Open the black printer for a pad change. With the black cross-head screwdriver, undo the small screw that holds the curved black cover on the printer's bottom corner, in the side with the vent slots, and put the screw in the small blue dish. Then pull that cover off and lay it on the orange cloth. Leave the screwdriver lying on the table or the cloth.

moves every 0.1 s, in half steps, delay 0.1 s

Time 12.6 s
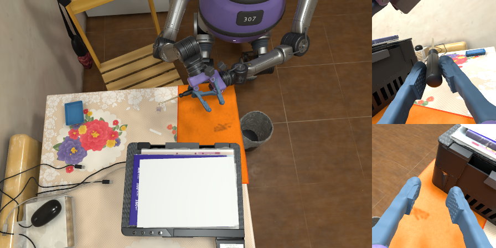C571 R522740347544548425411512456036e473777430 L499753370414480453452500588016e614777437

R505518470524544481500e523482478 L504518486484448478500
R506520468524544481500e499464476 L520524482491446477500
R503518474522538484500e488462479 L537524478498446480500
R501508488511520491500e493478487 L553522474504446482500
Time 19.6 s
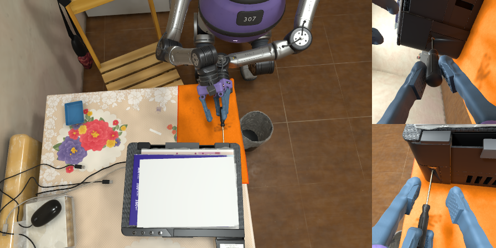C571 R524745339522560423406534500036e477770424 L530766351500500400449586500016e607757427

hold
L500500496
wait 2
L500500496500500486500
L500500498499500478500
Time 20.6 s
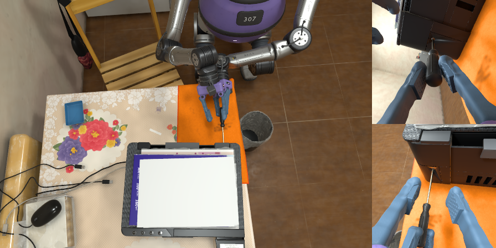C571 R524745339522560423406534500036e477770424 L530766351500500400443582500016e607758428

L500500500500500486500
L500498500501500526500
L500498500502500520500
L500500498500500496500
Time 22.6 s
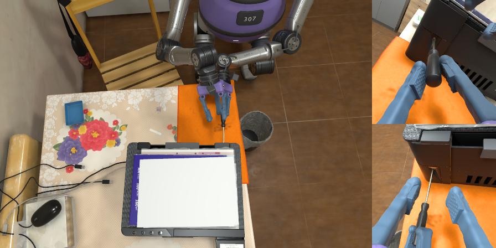C571 R524745339522560423406534500036e477770424 L531765350500500400446416500016e603777440

L500500500499500613500e495506506
L498500500499500615500e498500500
L498500500501500615500e498498498
L500498500501500613500e498500502
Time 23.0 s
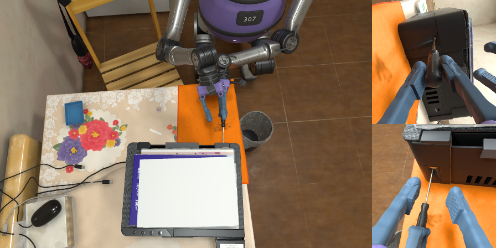C571 R524745339522560423406534500036e477770424 L531766350500500400517401500016e602778441

L500500500500500605500e500498500
L500500500500500568500
hold
L500500500499500506500
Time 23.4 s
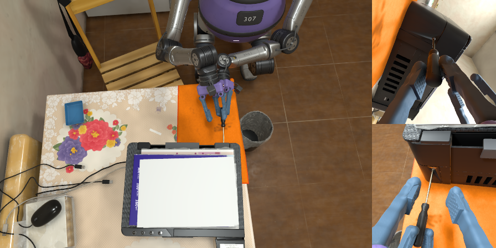C571 R524745339522560423406534500036e477770424 L531766350500500400570429500016e602777441

hold
hold
L500500502501500478500
L499500506499500456500
L499500508501500458500
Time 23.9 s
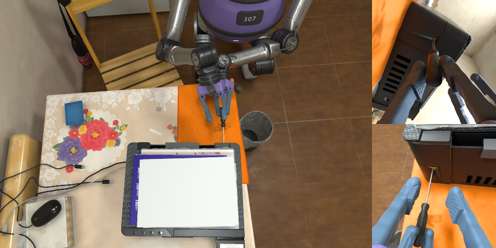C571 R524745339522560423406534500036e477770424 L531766351500500400566425500016e602777441

L501500506500500466500
L504498504500500446500e516484482
L506500501500500415500
L506500499501500401500
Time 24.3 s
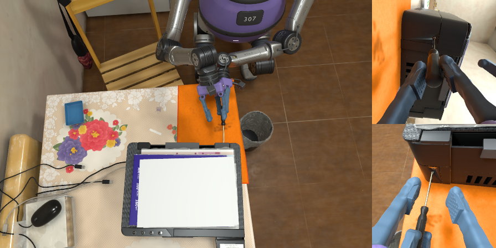C571 R524745339522560423406534500036e477770424 L531765352500500400535406500016e605775438

L502498500501500400500
L500496500499500399500e511462473
L498496500499500399500
L498496500501500400500
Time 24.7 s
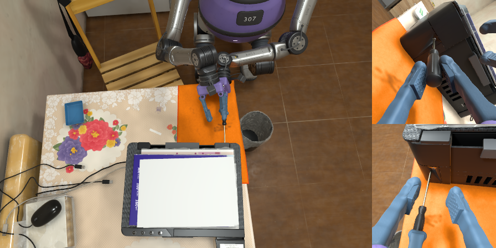C571 R524745339522560423406534500036e477770424 L532765352500500400461408500016e608768433

L496498500502500398500
L496498500499500399500
L496498502499500399500e498452480
L498500502501500400500
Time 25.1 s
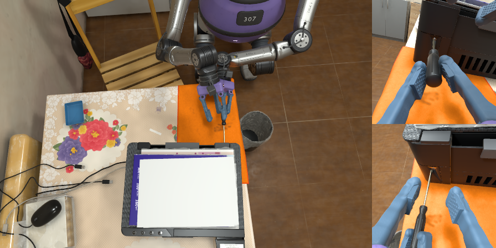C571 R524745339522560423406534500036e477770424 L531765352500500400404471500016e608757427

L496500500501500400500
L496500500501500400500
L498500500499500399500
L498502500499500399500
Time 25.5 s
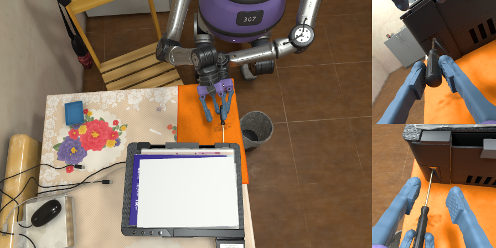C571 R524745339522560423406534500036e477770424 L530765352500500400407537500016e607750425

L498502498501500405500
L498502496501500442500
L499500494502500480500
L499500494
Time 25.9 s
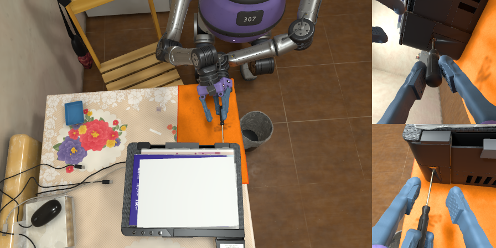C571 R524745339522560423406534500036e477770424 L530765352500499400447585500016e605742424

L498500496500500500500
L500500498
hold
hold
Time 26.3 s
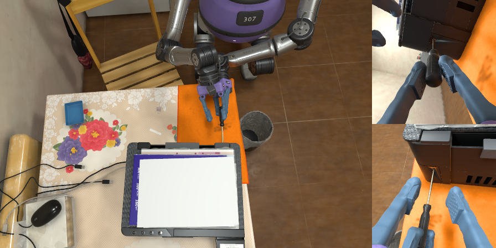C571 R524745339522560423406534500036e477770424 L530765351500500400449586500016e605742424

L504502500
L506504501
hold
hold
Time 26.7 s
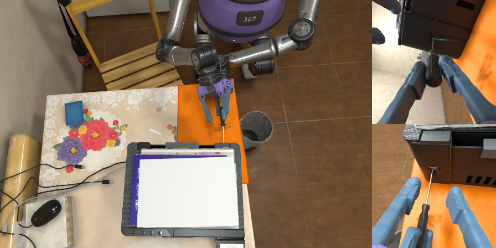C571 R524745339522560423406534500036e477770424 L531765351500500400449586500016e606742423

hold
hold
L500500498
L498500496
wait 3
L500500496500500484500
